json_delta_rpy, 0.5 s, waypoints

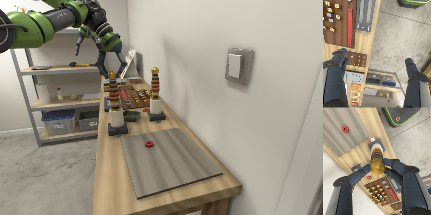R 581 200 248, -1 1 -100, -87 50 1, 22, tips 0 -21 143, 12 19 145, -12 18 145. L 534 708 297, 0 0 -100, -100 0 0, 126, tips 0 75 145, 12 -74 147, -12 -74 147. Base. Camera 475 -524 383, 37 85 -36, 92 -40 0

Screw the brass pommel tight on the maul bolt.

{"right": {"position": {"x": 0.6, "y": -0.6, "z": 0.9}, "rotation": {"roll": -0.4, "pitch": -0.6, "yaw": -40.8}, "grip": 0.06, "thumb": {"thumb_x": 0.0, "thumb_y": 17.5, "thumb_z": -6.0}, "index": {"index_x": 0.0, "index_y": -15.2, "index_z": -5.1}, "middle": {"middle_x": 0.0, "middle_y": -15.2, "middle_z": -5.0}}, "left": {"position": {"x": 0.0, "y": -0.6, "z": 0.1}, "rotation": {"roll": 0.1, "pitch": -0.1, "yaw": 0.0}}, "base": {"forward": -0.2, "left": -0.1, "turn_left": 0.0}}
